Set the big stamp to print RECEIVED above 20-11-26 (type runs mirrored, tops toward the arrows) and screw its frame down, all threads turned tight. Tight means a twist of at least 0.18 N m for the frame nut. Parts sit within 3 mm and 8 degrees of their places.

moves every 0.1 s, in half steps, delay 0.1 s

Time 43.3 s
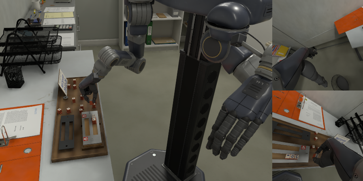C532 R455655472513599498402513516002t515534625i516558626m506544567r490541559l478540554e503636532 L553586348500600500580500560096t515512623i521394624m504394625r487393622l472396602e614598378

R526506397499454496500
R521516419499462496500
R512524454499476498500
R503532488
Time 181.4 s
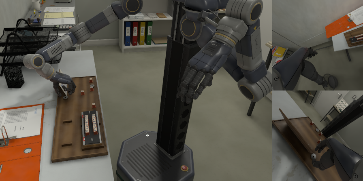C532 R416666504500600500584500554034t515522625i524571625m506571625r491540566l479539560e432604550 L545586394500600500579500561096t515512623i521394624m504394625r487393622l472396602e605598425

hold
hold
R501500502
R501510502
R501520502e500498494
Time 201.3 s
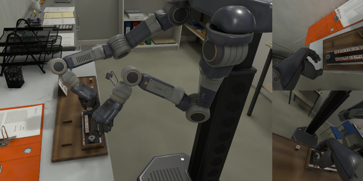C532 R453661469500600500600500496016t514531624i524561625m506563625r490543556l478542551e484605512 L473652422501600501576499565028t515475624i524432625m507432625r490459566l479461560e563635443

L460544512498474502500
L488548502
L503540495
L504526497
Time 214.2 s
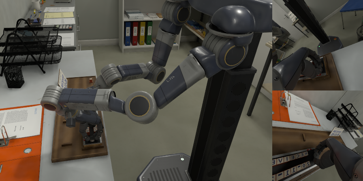C532 R453664468500600498420501560016t513531624i524563625m507562625r490543556l478542551e525636510 L462664424500600500407500464016t515469624i524437625m505439624r490457556l478459551e508604398

R501498496504516499500 Lm501508497
Rt505521492i498490496 L504498501498502500500
hold
Rt503513496i499493498m499495498 Lt501485496i499507498m499505498
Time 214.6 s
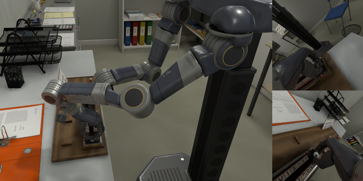C532 R453664468500600500436500577016t514531624i524563625m507562625r490543556l478542550e521633505 L462663425500600500401500486017t515469624i524437625m506439625r490457556l478459551e506602401

Rt500502500i500498500m500499500 L504500499t500498500i500501500m499501500
Rt500498500i500501500m500501500 Lt500501500i500499500m499499500
Rt500497500i499502500m501502500 Lt500502500i500497500m500497500
Rt500497500i499503500m500503500 Lt500502500i500497500m500496500
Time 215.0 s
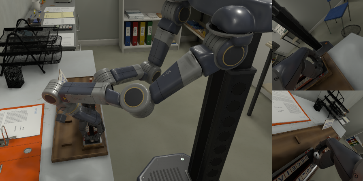C532 R453664468500600500436500577019t514530624i525565626m506563625r490543556l478542550e521633504 L463663425500600500401500486019t515471625i524436625m506438625r490457556l478459551e506602401

Li500497500m500497500
Lt500501500i499500500
Rt500499500 Li500501500
R500498502500482500500m501500499 L502496500500482500500
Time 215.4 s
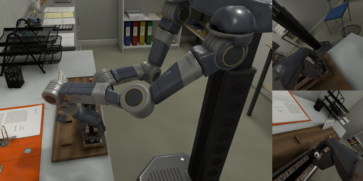C532 R453664468500600500436500577024t514527624i524567626m506566625r490543556l478542550e521633504 L463664424500600500401500486025t515473625i523433625m506434625r490457556l478459551e506603401

R500496502500436500500 L502494500500440500500t500501500m500499500r500502504l500501502
R502494502500400500500m501500499 L504494501500406500500i500499500r500501503l500502505e539534451
R504492501500390500500m500501500r500499502l500499501 L504492501500394502500m501499500r500502507
R504492501498392500500r500498504l500499503 L502492500500394502500
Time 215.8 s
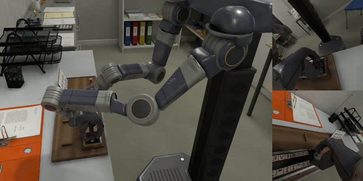C532 R453663468501600500406501533025t514527624i524567626m507566624r490543556l478542551e527637512 L463663424500600499420500439025t515474624i524434625m506434625r490458559l478460554e510607395

R502496502498398502500t501500500m499501501r500499503l500499503 L502494500500400500500r500500504l500500502
R500498502498402502500 L502498500500406500500r500500502
R500498502498400500500r500500502l500500502 L502500500500404500500r500500502l501500502
R500498502498396500500l501498503e471494520 L502500502502400500500
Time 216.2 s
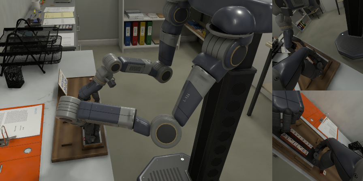C532 R453662468501600500409501458026t515527624i524567626m506568625r490542559l478541554e536639519 L463662424500600499484499401026t515474624i524433625m507433625r490459564l478460557e527620389

R501500504498392502500r500497504l501498504 L502500502500398500500r500500502l501500502
R501500504500388500500r500498504 L502498502500394500500
R500498502500386500500 L502498502500390500500
R498498502498386498500r500500502l500500502 L502500502500388500500
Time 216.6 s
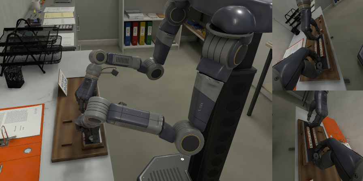C532 R453662468500600501470501405026t515527624i524567626m506567625r490540564l479539558e526637523 L463662424500600500560500420026t515474624i524433625m507433625r490459566l479461559e546633395

R500498502498388498500r500500502 L503500504498392500500r500501500
R500498502500390498500 L503500504498396500500
R500500500500394500500 L502500502498400500500
R502500500500398500500r500501501 L502504502498402500500
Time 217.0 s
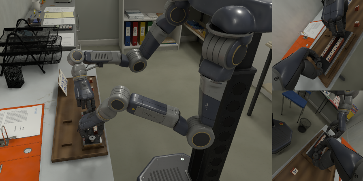C532 R453663468500600500552500414026t515527624i524567626m506567625r490540566l478539559e505627523 L463662424500600501599500489026t515474624i524433625m507433625r490460566l479461559e560639408

R502502500500400500500 L501506504498404500500
R502504500500396500500 L501506504498400498500e440488487
R502504500500392500500 L500506502498396498500
R502502500500388500500 L500504500498392498500
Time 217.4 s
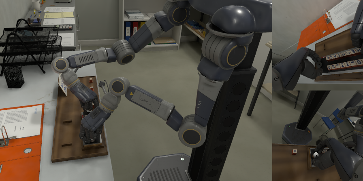C532 R453664468500600500597500476026t515527624i524567626m506567625r490540566l478539559e489612514 L463663424500600501580500560026t515474624i524433625m507433625r490460566l479461559e555638409

R502500500500394500500t500503501i500495500m500496500 L500500502498398500500t500495500i500504500m500504500
R502498500500434500500t500504500i500494500m500495500 L501496504498436500500m500505500
Rt500504500i500494500m500495500 L503496506500476498500t500497500i500504500m500505500
R502498502t500506499i500496499m500498499r500500499 Lt501493498i500502499m500503499
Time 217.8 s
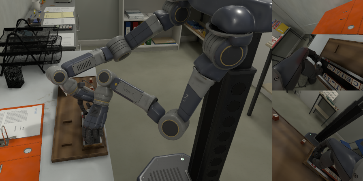C532 R453664468501600500593499537021t515528625i524564626m506564626r490540566l478539559e485603503 L463664424499600500532500595021t515472625i524436625m507436626r490460566l479461559e538633412

Rt502520493i498490496m500492496r500500497l501501498 Lt502478492i498510497m499511495r500499498l500500498
Rt504531487i497485494m499487493 Lt504465484i497517493m499517491r500500497
R502498502500508502500r500500497l501501497 L502498500500510500500t504466484i497518493m499518491l501500497
R504498501500548502500t504526490m500488495r500500497 L502498500500548500500t504466484i497518493m499519491r500500497
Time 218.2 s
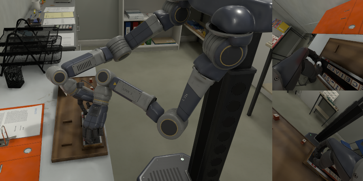C532 R452664468500600500593500536016t514532624i523564625m506562624r490540564l479539557e485603503 L463664425500600500532500595017t516468624i523437625m507436625r490460564l479460558e537633412

R504498501500592500500t504522492i498486495m500490496r500500497l500500498 L504498499500588500500r500500497l501499498
R504498501498610500500t504524491i498485495m500489496r500500497l500500498e519548566 L504498499500606500500t503467485i498517494r500500497l500500498
R502498502498610500500t504526490i498484495r500500497l500500498 L504498501500608500500t501470487i499516495m498516493r500500497l500500498
R502498502498606498500t504528489m500489495l500501498 L502498502500604502500t501472488i498515495m498515493r500500497l500500498
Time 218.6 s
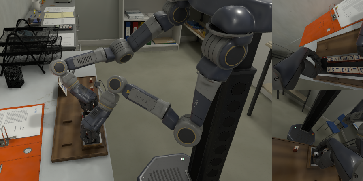C532 R452664468499600500595501470016t515531624i523563625m506562624r490540561l479540555e487609512 L463664424501600500583499556016t517468624i524437625m507437625r490460561l479460555e551637409

R504498501500602498500t503525491i498485495m500490496r500501497l500501498 L502500502500600502500t500474490i498513496m499514494l500499498
R504498501500602500500t502518494i499489496m500493497l500501498 L502498500500598502500t501476491i498511496r500499498l500499498
R502498500500600500500t503519494i499488496r500501498l500501498 L502498500500598502500t501478492m500513495l500499498e488496472
R504498499500602500500t503521493i498488496m500492497r499501498 L502500500500600502500t501479493i498510497m499512495r500499498
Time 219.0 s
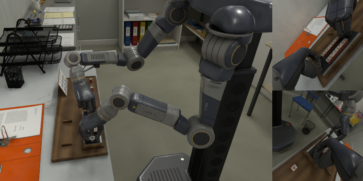C532 R453664468500600500546500411017t514531624i524563625m506562625r490541558l478541552e501624523 L463664424501600500599499483017t515469624i524438625m507436625r490460558l479459552e561639409

R504498499500608500500t504520493i498489497l500501499 L502500500500606500500t501480493i498508497r499499499l500499499
R504498499500614500500i498490497m499493497r499501499 L502498500502610500500r499499499
R504500497500616500500r500501499 L502498500502612500500t501479492i498509497m500511495r499499499
R504498497500612500500 L500498502502610500500t501476491i498511496m500513494r500498499
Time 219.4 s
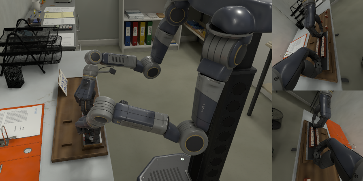C532 R453664468501600500465500406017t514531624i524563626m506562625r490542556l478542551e522636524 L463664424500600499556499417017t515469624i524438625m506437625r490459557l478458551e550635397

R503498495500608502500e565512479 L500498502500606500500t502474490i498512496m500514494
R503498495502604502500e545506471 L500498502500602500500t502472489
R504498497502600500500 L500498502502598500500i499512496
R503498495500598500500t505521493i498489496 L500498502502594500500
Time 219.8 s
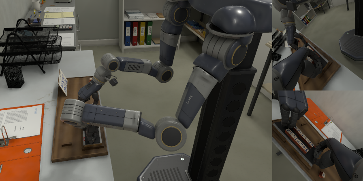C532 R453664468501600500408501461017t514531624i524563626m506562625r490543556l478542551e538639520 L463664424500600499480499402017t515469624i523438625m507437625r490457556l478458551e530622388

R501498496502600502500e471494467 L503498504500596500500
R501498496502604502500 L503498504500602502500t502474490i498511497
R501498496502610500500 L503498504500608500500
R501498496502614500500t505522492i498488496m500492497 L503498504500610500500t501475491i498509497m499512495
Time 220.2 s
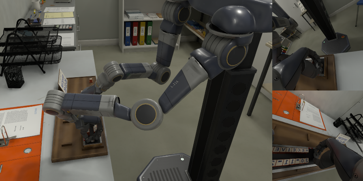C532 R453664468500600499407501538017t514531624i524563625m506562625r490543556l478542551e533638513 L463664424500600500418500443017t515469624i524439625m507437625r490457556l478458551e513609392

R501498496502584500500t505523492 L503498504500582500500t501477492
R501496496502538500500 L503498504500538500500t500478492i498508497m499511495
Lt500480493i498508497m499510495
Li498507497
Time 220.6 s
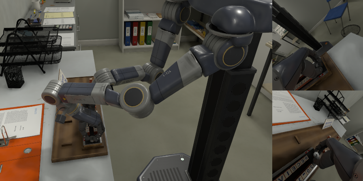C532 R453664468500600499437501578016t514531624i524563625m506562625r490543556l478542551e524634502 L463664424500600501401500487017t515469624i524438625m506437625r490457556l478458551e505602401

Rt505521493 Lt500481494
Rt503511497i499494498m500496498 Lt500491497i499504499m500505498
Rt500499500i500501500m500501500 Lt500501500i501500500m501500500
Rt500498500i500502500m500502500 Lt500502500i500499500m500498500
Rt500497500i500503500m500503500 Lt500502500i500497500m500497500
Rt500498500i500503500m500503500 Lt499502500i500497500m500497500
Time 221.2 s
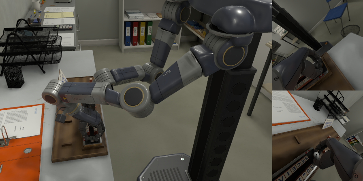C532 R453664468500600499437500577021t514528624i525565625m506564625r490543556l478542551e523633502 L463664424500600501401500487021t516472624i524436625m506436625r490457556l478458551e505602401

hold
Li500499500m500499500
Rt501499500r500500503l500498504 Lt500501500r500501501l500501501
R502498502500470500500i499500500r500499503l500499503 L504498499498470500500r500501502l500500503
R502496502500422500500r500498507l501498506 L504496499498424500500i500499500r500502506l500502505e525520462
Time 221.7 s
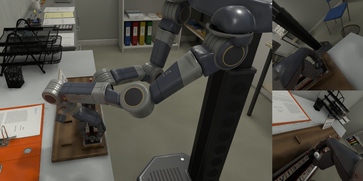C532 R453664468500600499436500577025t514527624i525567626m506567625r490543556l478542551e523633502 L463664425500600500401500487025t515474624i524434625m506433625r490457556l478458551e505602401

R503494504500394500500m501501500r500499503l500500503 L504494499500398500500r500501504l500501503
R504492501500390502500l500500503 L502490500500394500500r500501507l501502505
R502492502500394502500r500500502l500500502 L502492500500396502500r500501505
R500496502498398502500r500500503 L502496500500402502500l501501503
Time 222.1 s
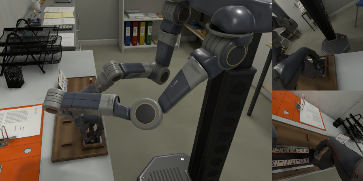C532 R453663468501600500402501518026t514526624i524567625m506567625r490541561l478540557e534638514 L463663424500600499431500428026t515474624i524433625m506433625r490459562l478460556e515610391

R500498502498402500500 L502500500502406500500l500500502
R500498502498402500500r500500502l501500501e485500519 L502500500502406500500e583556496
R500498502498400502500r500500502 L502500500500404500500
R499500504500396500500 L502498502500398500500
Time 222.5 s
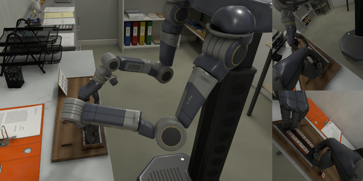C532 R453663468501600500416501445026t514526624i524567625m507568625r490541564l478540558e536639519 L463662424500600500498500400026t515474624i524433625m506433625r490460566l478461559e533624388

R500500502500388500500r500499501l500499501 L505498503500392500500
R500498502498384500500 L502500502500390500500
R500498502498384498500 L502500502500390500500
R500498502500388498500 L503498504498392500500
